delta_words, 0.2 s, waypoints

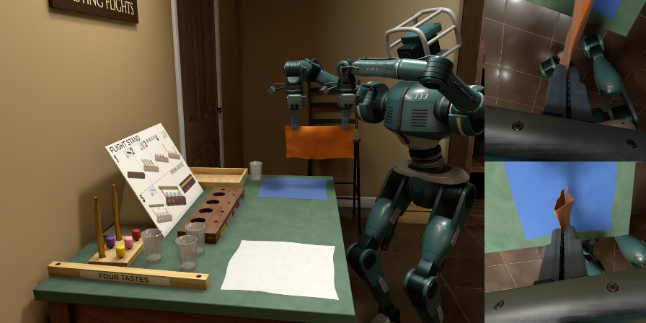R 188 248 1498, 1 100 0, 9 0 100, 2. L 372 249 1478, 0 100 0, 7 0 100, 2. Base. Camera 488, -1 25 97, 100 3 0

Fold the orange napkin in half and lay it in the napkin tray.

R down 1 tipaway 0 close 1 L down 1 near 1 tipright 1 close 2 B500487502
